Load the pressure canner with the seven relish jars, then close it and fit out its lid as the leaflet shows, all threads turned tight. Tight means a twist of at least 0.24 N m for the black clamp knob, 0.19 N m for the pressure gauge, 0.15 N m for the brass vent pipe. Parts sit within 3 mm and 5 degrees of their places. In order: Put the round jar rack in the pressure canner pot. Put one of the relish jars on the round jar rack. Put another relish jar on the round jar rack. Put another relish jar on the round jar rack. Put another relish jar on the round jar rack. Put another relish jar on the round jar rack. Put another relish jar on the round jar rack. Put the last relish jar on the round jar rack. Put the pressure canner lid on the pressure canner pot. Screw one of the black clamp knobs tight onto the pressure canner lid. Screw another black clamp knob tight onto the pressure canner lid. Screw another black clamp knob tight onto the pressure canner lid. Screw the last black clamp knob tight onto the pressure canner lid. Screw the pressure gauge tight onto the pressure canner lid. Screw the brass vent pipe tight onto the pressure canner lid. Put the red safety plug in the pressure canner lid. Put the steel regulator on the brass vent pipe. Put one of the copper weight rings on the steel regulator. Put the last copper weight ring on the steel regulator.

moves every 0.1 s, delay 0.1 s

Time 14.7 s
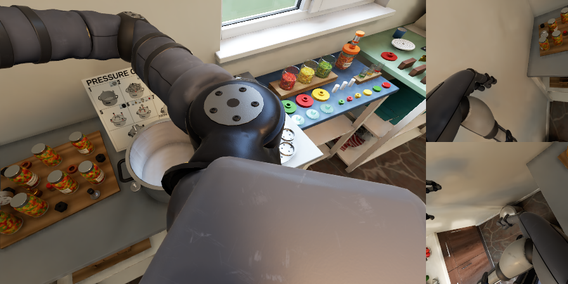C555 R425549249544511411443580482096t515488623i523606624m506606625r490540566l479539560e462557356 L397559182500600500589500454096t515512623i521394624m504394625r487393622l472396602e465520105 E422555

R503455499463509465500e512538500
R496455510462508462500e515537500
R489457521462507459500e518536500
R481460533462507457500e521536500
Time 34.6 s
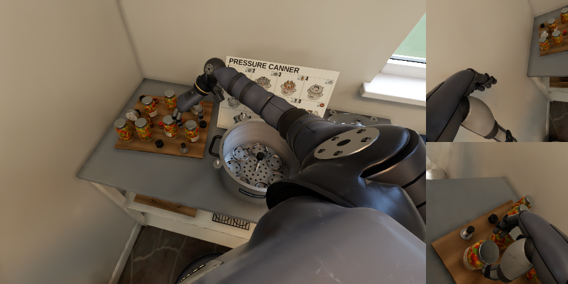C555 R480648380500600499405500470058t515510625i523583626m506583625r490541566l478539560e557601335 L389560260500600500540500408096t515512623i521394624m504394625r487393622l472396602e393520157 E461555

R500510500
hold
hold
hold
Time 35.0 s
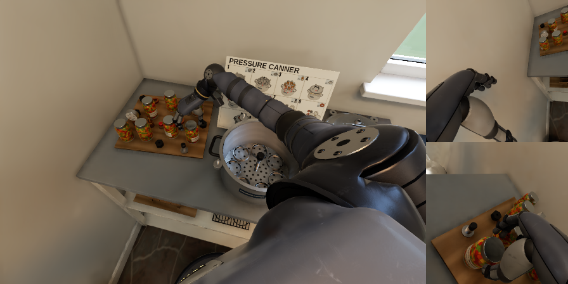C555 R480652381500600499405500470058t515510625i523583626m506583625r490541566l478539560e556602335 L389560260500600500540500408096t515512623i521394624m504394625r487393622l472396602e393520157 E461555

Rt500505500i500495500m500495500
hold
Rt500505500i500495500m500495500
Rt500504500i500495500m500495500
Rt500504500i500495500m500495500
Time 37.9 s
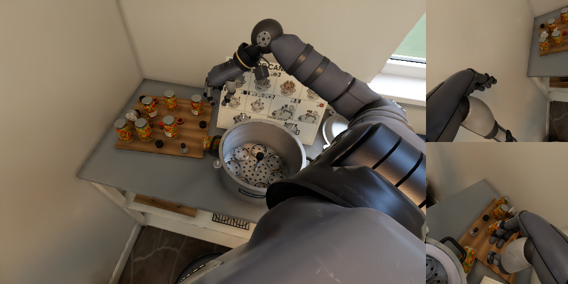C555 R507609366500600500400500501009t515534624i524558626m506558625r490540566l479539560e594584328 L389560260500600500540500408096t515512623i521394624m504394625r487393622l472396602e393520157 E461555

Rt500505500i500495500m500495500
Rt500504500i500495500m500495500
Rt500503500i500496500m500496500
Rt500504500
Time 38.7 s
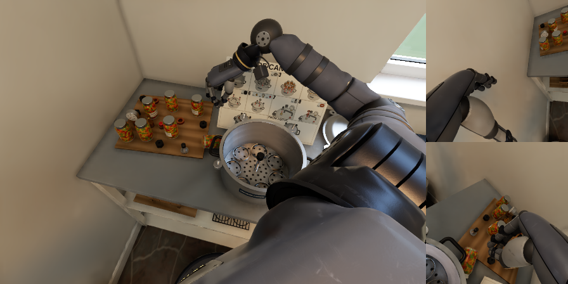C555 R507609366500600499400500501000t515543624i523550625m507550625r490540564l479539558e594584327 L389560260500600500540500408096t515512623i521394624m504394625r487394622l472396602e393520157 E461555

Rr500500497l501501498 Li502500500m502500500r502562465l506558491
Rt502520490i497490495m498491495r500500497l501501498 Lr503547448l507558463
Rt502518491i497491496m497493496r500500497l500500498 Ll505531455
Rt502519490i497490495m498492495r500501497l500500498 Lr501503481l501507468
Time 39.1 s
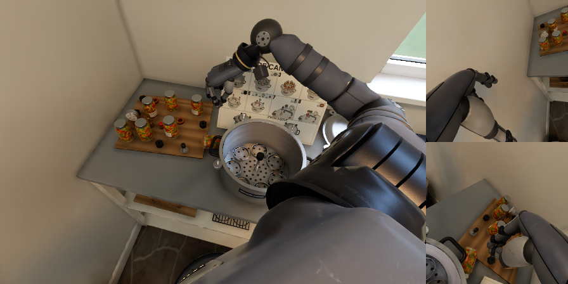C555 R507609366500600499400500501000t515545623i524550625m505548624r490540561l479540555e594584328 L389560260500600500540500408096t515512623i523394624m506394625r490460579l479461582e393520157 E461555

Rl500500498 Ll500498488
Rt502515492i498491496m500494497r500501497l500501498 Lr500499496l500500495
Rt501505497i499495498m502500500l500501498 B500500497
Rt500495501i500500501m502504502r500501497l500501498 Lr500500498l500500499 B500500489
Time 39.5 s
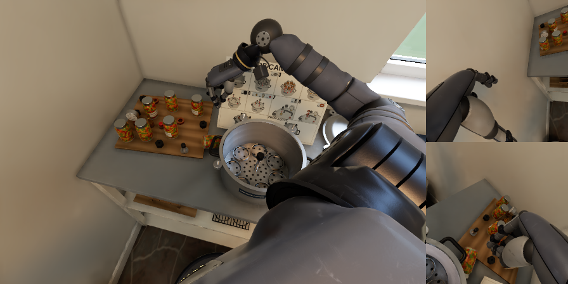C555 R507609366500600499400500501000t515549621i525550625m503545622r490541558l479540553e594584328 L389560260500600500540500408096t515512623i523394624m506394625r490460569l479461561e393520157 E461555

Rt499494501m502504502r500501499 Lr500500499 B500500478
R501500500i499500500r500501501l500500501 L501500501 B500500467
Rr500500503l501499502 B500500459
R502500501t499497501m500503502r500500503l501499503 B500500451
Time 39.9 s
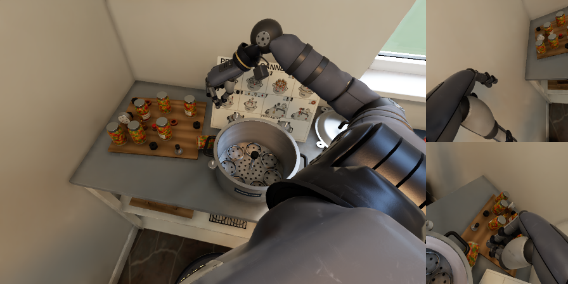C555 R508609366500600499400500501000t516545621i525551626m505547623r490542556l478541551e595584328 L389560260500600500540500408096t515512623i523394624m506394625r490460566l479461560e393520158 E461555

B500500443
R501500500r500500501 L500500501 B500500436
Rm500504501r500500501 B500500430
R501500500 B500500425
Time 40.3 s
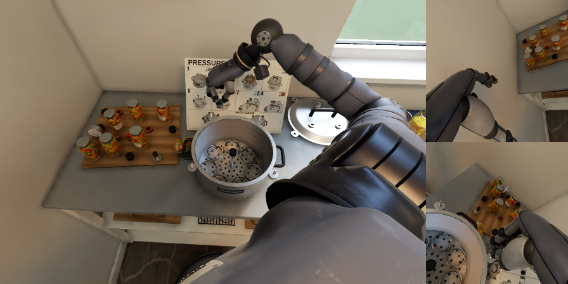C555 R508609366500600499400500501000t516544621i525550626m505547624r490542560l479540554e597584325 L389560260500600500540500408096t515512623i523394624m506394625r490460566l479461560e391519161 E461555

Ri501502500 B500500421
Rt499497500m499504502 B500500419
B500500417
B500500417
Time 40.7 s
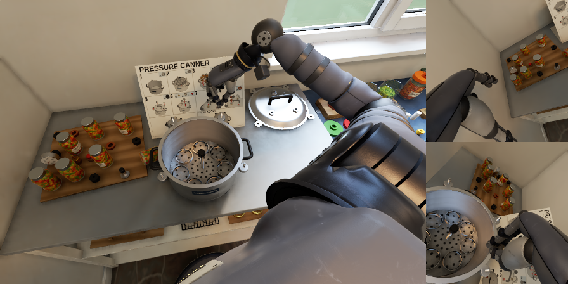C555 R508609366500600499400500501000t515543622i525549625m505550625r490542560l479540554e595584327 L389560260500600500540500408096t515512623i523394624m506394625r490460566l479461560e393519158 E461555

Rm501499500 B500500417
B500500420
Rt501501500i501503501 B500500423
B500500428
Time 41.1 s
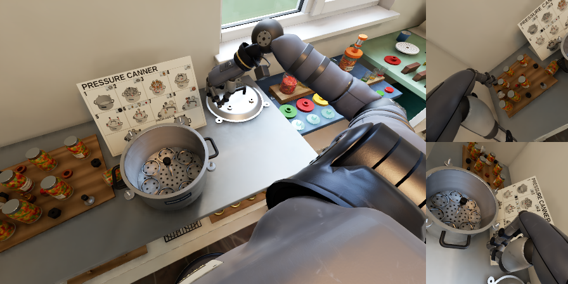C555 R508609366500600499400500501000t514541621i524548625m505551625r490542560l479540554e595584327 L389560260500600500540500408096t515512623i523394624m506394625r490460566l479461560e393519158 E461555

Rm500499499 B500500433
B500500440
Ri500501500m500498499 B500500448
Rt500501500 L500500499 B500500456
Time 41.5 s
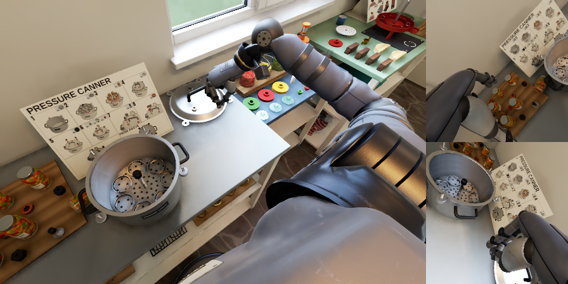C555 R508609366500600499400500501000t514541622i525550626m505550625r490542560l479540554e596584326 L389560260500600500540500408096t515512623i523394624m506394625r490460566l479461560e392519160 E461555

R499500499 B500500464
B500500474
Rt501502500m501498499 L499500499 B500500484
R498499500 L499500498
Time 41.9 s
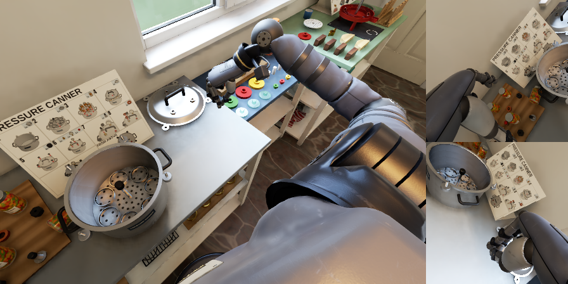C555 R508609366500600499400500501000t514541622i524548625m505550625r490542560l479540554e595584327 L389560260500600500540500408096t515512623i523394624m506394625r490460566l479461560e392519158 E461555

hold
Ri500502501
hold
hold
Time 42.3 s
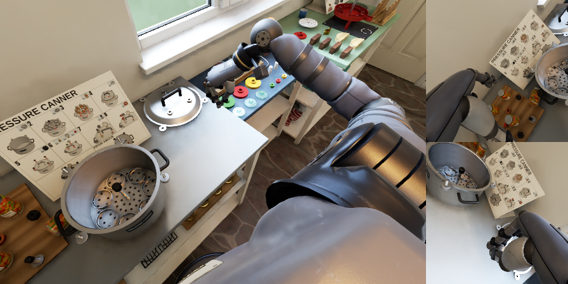C555 R507609366500600499400500501000t514541622i524549625m506550625r490542560l479540554e594584328 L389560260500600500540500408096t515512623i523394624m506394625r490460566l479461560e393520157 E461555

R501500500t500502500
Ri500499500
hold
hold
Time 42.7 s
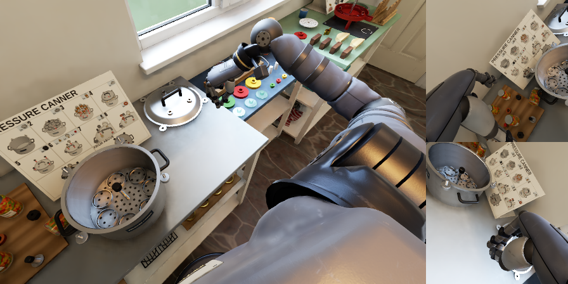C555 R507609366500600499400500501000t515542623i524550626m506550625r490542560l479540554e594584327 L389560260500600500540500408096t515512623i523394624m506394625r490460566l479461560e393520157 E461555

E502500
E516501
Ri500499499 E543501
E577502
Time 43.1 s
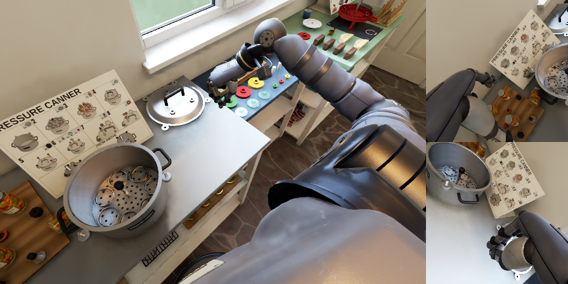C555 R512609366500600499400500504000t515541623i524549625m506550625r490542560l479540554e597584325 L390560264500600500537500407096t515512623i523394624m506394625r490460566l479461560e390520161 E463555

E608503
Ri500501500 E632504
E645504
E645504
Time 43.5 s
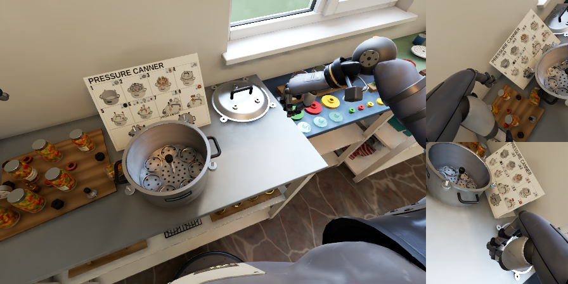C556 R578609343500600499416500555000t514541623i524548625m506550625r490542560l479540554e631584264 L421560317500600500485500401096t515512623i523394624m506394625r490460566l479461560e369520229 E493556

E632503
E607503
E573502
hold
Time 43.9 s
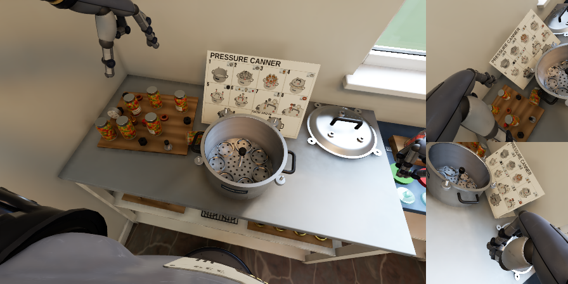C557 R619608299499600500449500586000t514541623i524548625m506550625r490542560l479540554e631584204 L467559346500600500442500418096t515512623i523394624m506394625r490460566l479461560e381519289 E520557

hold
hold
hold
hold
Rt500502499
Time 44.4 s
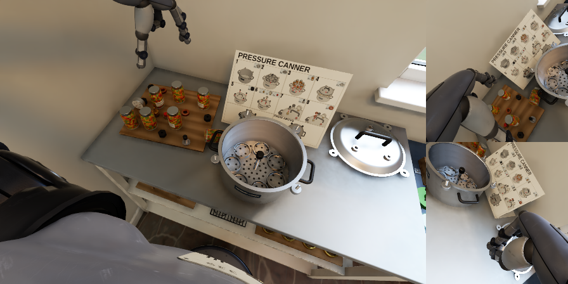C557 R625608288499600500458500591000t514541623i524548625m506550625r490542560l479540554e628584193 L478559349500600500435500424096t515512623i523394624m506394625r490460566l479461560e387519300 E525557

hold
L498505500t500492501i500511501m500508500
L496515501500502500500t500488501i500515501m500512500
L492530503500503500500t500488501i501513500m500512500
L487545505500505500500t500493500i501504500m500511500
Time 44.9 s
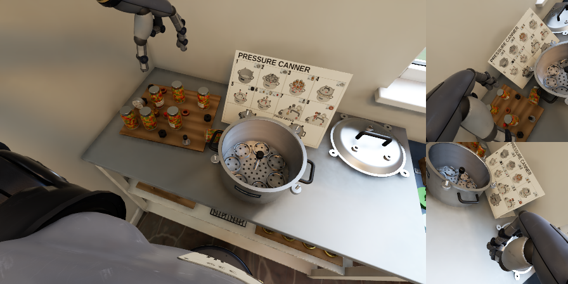C557 R625608288499600500458500591000t514541623i524547625m506550625r490542560l479540554e627584193 L477564349500600500433500425082t515503624i523407625m506403625r490460566l479461560e386522301 E525557

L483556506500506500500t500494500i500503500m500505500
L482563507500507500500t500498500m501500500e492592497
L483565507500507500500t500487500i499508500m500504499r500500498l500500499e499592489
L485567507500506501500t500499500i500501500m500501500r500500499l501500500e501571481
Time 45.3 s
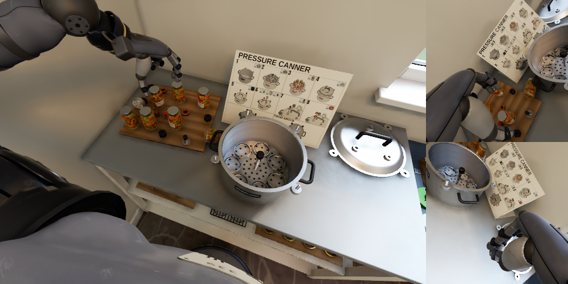C557 R625608287499600500458500591000t514541623i524547625m506550625r490542560l479540554e628584192 L469591352500600500426500433068t515494624i523413625m507410625r490460566l478461559e382560299 E525557

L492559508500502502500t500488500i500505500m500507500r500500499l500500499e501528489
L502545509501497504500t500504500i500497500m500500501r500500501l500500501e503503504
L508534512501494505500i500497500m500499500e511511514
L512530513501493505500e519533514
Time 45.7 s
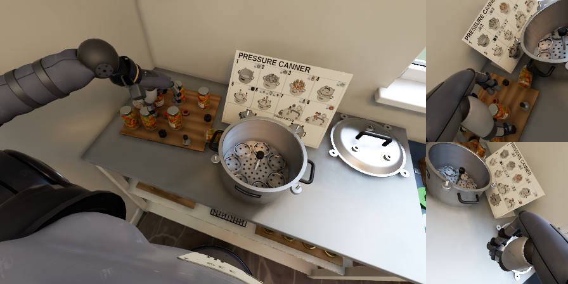C557 R625608288499600500458500591000t514541623i524547625m506550625r490542560l479540554e628584193 L468611355496600500426497432061t515490625i523414625m506414626r490460566l478461559e382568298 E525557

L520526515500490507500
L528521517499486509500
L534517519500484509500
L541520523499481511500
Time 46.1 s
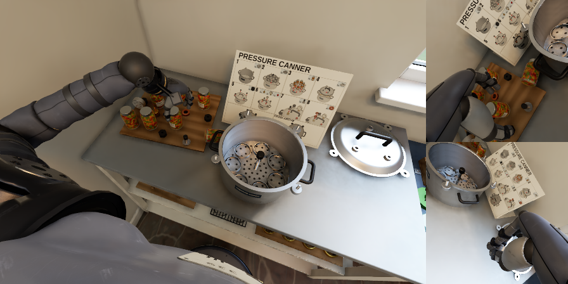C557 R625608288500600500458500591000t514541623i524547625m506550625r490542560l479540554e628584193 L478622363484599497442489419067t515494625i523412625m506412625r490460566l478461560e402590310 E525557

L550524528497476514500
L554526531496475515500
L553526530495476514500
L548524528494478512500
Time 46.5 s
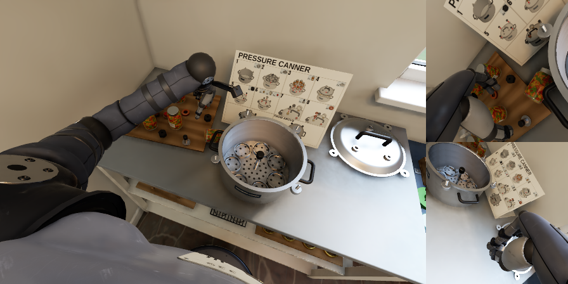C557 R625608287499600500458500591000t514541623i524547625m506550625r490542560l479540554e627584192 L499632375468593482477474406067t515494625i523412625m506412625r490460566l478461560e439600324 E525557

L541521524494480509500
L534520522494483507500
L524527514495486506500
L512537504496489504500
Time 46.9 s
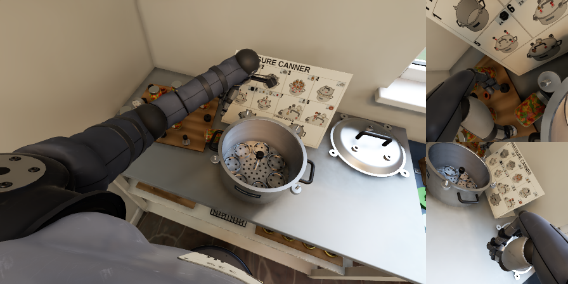C557 R625608288499600500458500591000t514541623i524547625m506550625r490542560l479540554e627584193 L513639383464587467502465406067t515494625i523412625m506412625r490460566l478461560e462596329 E525557

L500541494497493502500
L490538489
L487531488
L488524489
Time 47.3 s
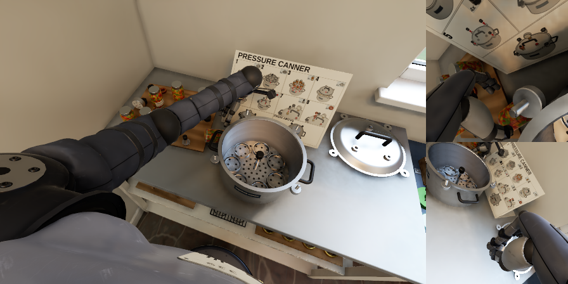C557 R625608288499600500458500591000t514541623i524547625m506550625r490542560l479540554e627584193 L513655380464585461511462408067t515494625i523412625m506412625r490460566l478461560e471597326 E525557

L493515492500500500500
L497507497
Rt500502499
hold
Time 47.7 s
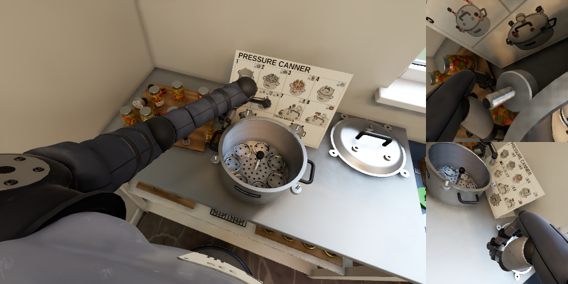C557 R625608288499600500458500591000t514541623i524547625m506550625r490542560l479540554e627584193 L510660378464585461511462408067t515494625i523412625m506412625r490460566l478461560e468601324 E525557

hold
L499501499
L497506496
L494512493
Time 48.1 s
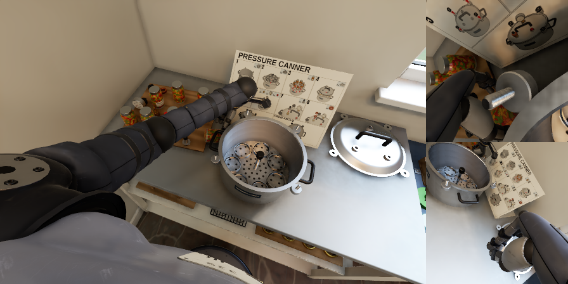C557 R625608288499600500458500591000t514540622i524547625m506550625r490542560l479540554e628584193 L510661377464585461511462408067t515494625i523412625m506412625r490460566l478461560e467602323 E525557

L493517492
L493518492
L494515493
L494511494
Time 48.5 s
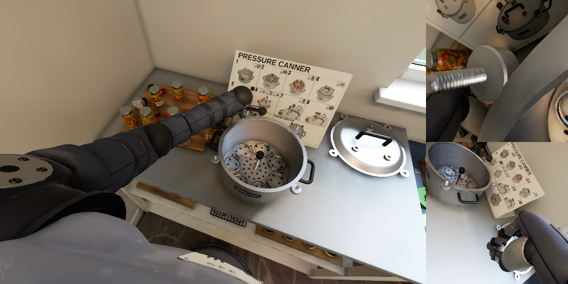C557 R625608288499600500458500591000t514540622i523547625m506550625r490542560l479540554e628584193 L508668374464585461511462408067t515494625i523412625m506412625r490460566l478461560e465605321 E525557

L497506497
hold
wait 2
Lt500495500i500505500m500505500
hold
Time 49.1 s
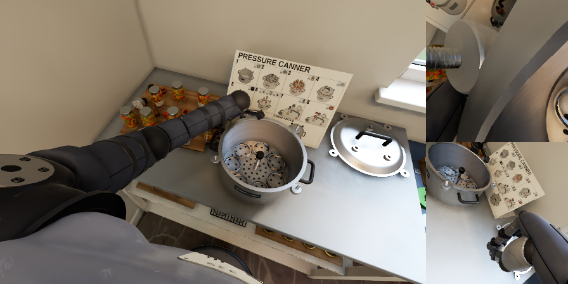C557 R625608288499600500458500591000t514540622i523547625m506550625r490542560l479540554e628584193 L506670373464585461511462408067t515494625i523412625m506412625r490460566l478461560e464606320 E525557

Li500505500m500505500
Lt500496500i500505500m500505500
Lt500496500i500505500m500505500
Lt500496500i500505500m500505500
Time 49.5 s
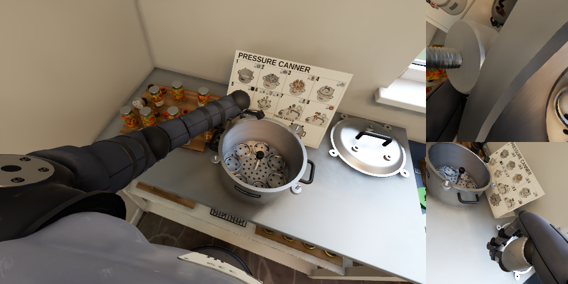C557 R625608288499600500458500591000t514540622i523547625m506550625r490542560l479540554e628584193 L506670373464585461511462408056t515489625i523418625m506418625r490460566l478461560e464606320 E525557

Lt500501500i501500500m500501500
Lt500490499i500504499m500504499r500500499l500500499
Lt501479497i499509499m500509498r500500497l501500497
Lt502472494i499513498m500513497
L501496501r500500497l501499497
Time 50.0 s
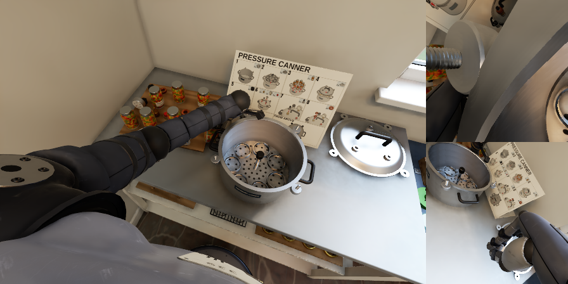C557 R625608288499600500458500591000t514540622i523547625m506550625r490542560l479540554e628584193 L506670373464585461511462408050t515486624i524421625m506420625r490460564l479461558e464606320 E525557

L504490504t502472494i499515498m499515496r500500497l501500497
L507482508r500500497l500500498e504490509
L508476510500500499500t501473494r500500497l500500498
L503471511501498497500
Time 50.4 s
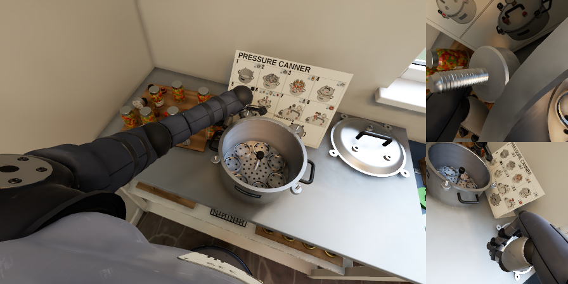C557 R625608287499600500458500591000t514540622i523547625m506550625r490542560l479540554e628584193 L508665375464585461511462408049t516485624i524421625m506421625r490460561l479461555e465604321 E525557

L495468510502496494500r500499497l500499498
L484467508504494491500
L477468506505493488500
L473471502505492485500r499499498l500499498
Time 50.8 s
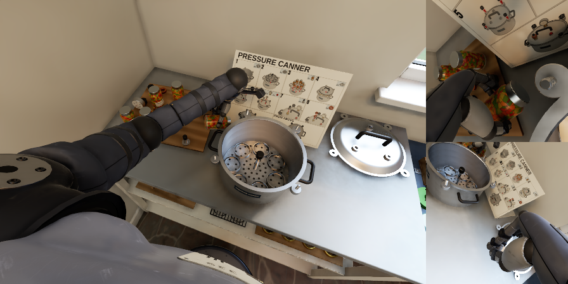C557 R625608287499600500458500591000t514540622i524547625m506550625r490542560l479540554e627584193 L504651379478591463514466407049t516485624i524421625m506421625r491459558l479460553e454603324 E525557

L472474496506490482500
L473482489508489481500
L477490483509489480500r500498499
L480497478509490479500
